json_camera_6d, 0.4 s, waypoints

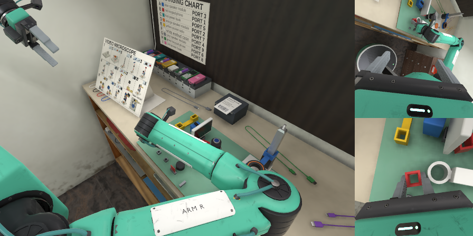R -33 97 783, 27 33 90, 88 31 -37, 32. L -378 -190 578, 64 69 34, 55 -9 -83, 110. Camera 651, -3 -73 -68
{"right": {"position": [-0.033, 0.097, 0.783], "rotation": [0.401, -0.892, 0.209, 0.877, 0.307, -0.371], "gripper": 0.032}, "left": {"position": [-0.378, -0.190, 0.578], "rotation": [0.544, -0.715, 0.439, 0.548, -0.094, -0.831], "gripper": 0.110}}

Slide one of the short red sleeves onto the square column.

{"right": {"position": [0.058, 0.046, 0.688], "rotation": [0.488, -0.857, 0.167, 0.814, 0.378, -0.440], "gripper": 0.001}, "left": {"position": [-0.378, -0.189, 0.578], "rotation": [0.544, -0.715, 0.439, 0.548, -0.094, -0.831], "gripper": 0.110}}
